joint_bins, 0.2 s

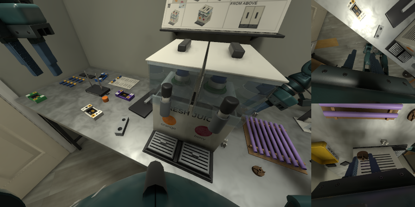R joints 108 81 -105 93 122 -82 110, 429 -388 121, 8 50 -86, -99 17 1, 32. L joints 141 57 -104 104 -57 110 -130, 365 277 320, 2 0 -100, 0 -100 0, 40. Torso joints 282. Base. Head 0 41. Camera 113 0 429, 75 0 -66, 0 -100 0

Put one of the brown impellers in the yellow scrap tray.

127 129 128 128 129 129 126 0 128 128 128 128 128 128 128 94 128 127 127 132 128 128
